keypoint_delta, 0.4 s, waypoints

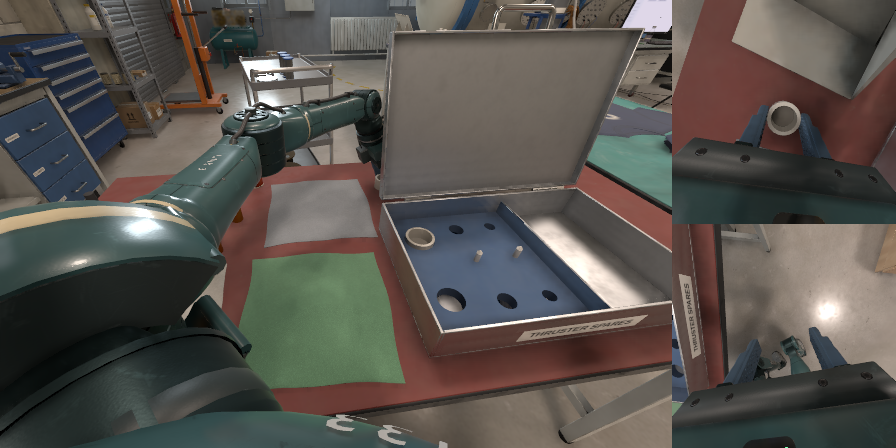R 413 245 -20, 16 98 9, 44 1 -90, 68. L 128 384 655, 32 94 11, 33 0 -94, 43. Base. Head 43 40. Camera 415, 0 64 77, 100 0 0

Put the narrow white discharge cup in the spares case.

R500500500 L487470496498499505501499496 B500500500 E500500
